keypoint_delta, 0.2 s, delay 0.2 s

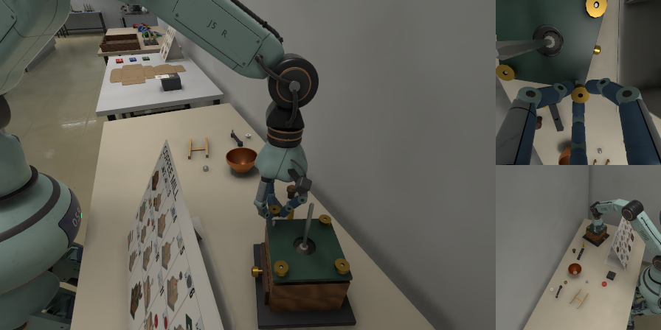R 53 367 367, -5 99 -11, -96 -2 27, 19, tips 0 -15 146, 16 10 146, -16 9 146. Base. Camera 1303, 0 57 82, 100 1 0

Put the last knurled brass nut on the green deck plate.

R501523502486500503514501495t500509495i488493493m513494494 B500500500
